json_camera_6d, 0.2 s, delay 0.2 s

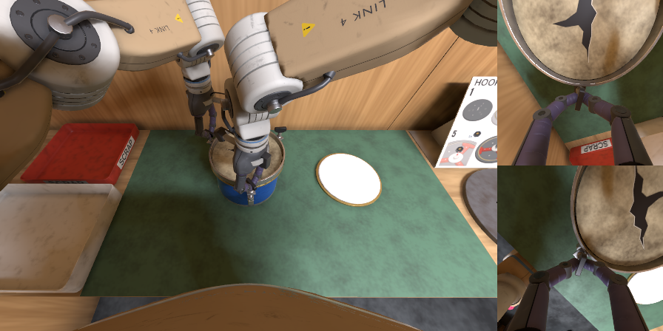R 6 45 470, 1 59 80, 61 -64 47, 1, tips 0 -8 145, 0 9 146. L -116 -95 573, -1 59 81, -32 76 -56, 1, tips 0 9 145, 0 -9 146. Base. Head 0 53. Camera 580, 0 -59 -80
{"right": {"position": [0.006, 0.045, 0.470], "rotation": [-0.795, -0.484, 0.365, 0.607, -0.642, 0.469], "gripper": 0.001, "thumb": [0.000, -0.008, 0.145], "index": [0.000, 0.009, 0.146]}, "left": {"position": [-0.116, -0.095, 0.573], "rotation": [0.946, 0.264, -0.186, -0.323, 0.762, -0.561], "gripper": 0.001, "thumb": [0.000, 0.009, 0.145], "index": [0.000, -0.009, 0.146]}, "base": [0.000, 0.000, 0.000], "head": [0.002, 0.930]}

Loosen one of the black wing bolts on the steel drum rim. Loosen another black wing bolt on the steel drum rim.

{"right": {"position": [0.005, 0.046, 0.468], "rotation": [-1.000, 0.009, -0.004, -0.010, -0.805, 0.593], "gripper": 0.000, "thumb": [0.000, 0.028, 0.117], "index": [0.000, -0.041, 0.098]}, "left": {"position": [-0.114, -0.094, 0.571], "rotation": [0.911, -0.330, 0.248, 0.413, 0.737, -0.535], "gripper": 0.000, "thumb": [0.000, -0.029, 0.116], "index": [0.000, 0.041, 0.098]}, "base": [0.000, 0.000, 0.000], "head": [0.004, 0.930]}
